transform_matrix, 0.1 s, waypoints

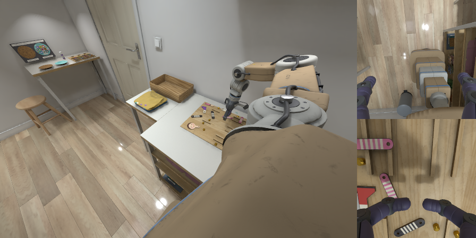R 185 -682 48, -1 0 -100, -3 100 0, 16, tips 0 -16 130, 0 16 130. L 384 142 409, 0 0 -100, 0 -100 0, 126, tips 0 75 146, 0 -74 147. Base. Head -50 45. Camera 71 -66 585, 45 -54 -71, -77 -64 0
right matrix: -0.999 -0.031 -0.007 0.185 -0.031 1.000 0.002 -0.682 0.007 0.002 -1.000 0.048; gripper: 0.016; thumb: 0.000 -0.016 0.130; index: 0.000 0.016 0.130
left matrix: 1.000 0.000 -0.001 0.384 0.000 -1.000 0.001 0.142 -0.001 -0.001 -1.000 0.409; gripper: 0.126; thumb: 0.000 0.075 0.146; index: 0.000 -0.074 0.147
base: 0.000 0.000 0.000
head: -0.874 0.785

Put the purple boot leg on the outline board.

right matrix: -0.787 -0.617 -0.005 0.285 -0.618 0.787 0.000 -0.677 0.004 0.003 -1.000 0.048; thumb: 0.000 -0.017 0.130
left matrix: 1.000 0.000 0.000 0.384 0.000 -1.000 0.000 0.142 0.000 0.000 -1.000 0.410
base: 0.001 0.000 0.001
head: -0.871 0.785
